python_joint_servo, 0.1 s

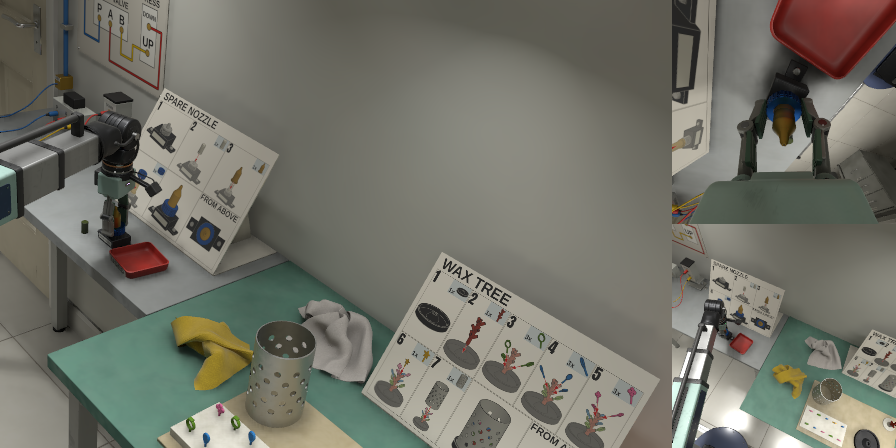R joints -21 90 92 92 0 -90 -94, 649 232 44, 0 0 -100, -90 -43 0, 44. Torso joints 599. Camera -167 -1031 922, 69 55 -47, 68 -71 17
arm.servo_j([-0.369, 1.575, 0.092, 0.092, -0.001, -1.578, -1.648])
arm.gripper.move(0.044)
torso.move(0.599)

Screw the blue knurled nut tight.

arm.servo_j([-0.370, 1.575, 0.092, 0.092, 0.001, -1.577, -0.967])
arm.gripper.move(0.030)
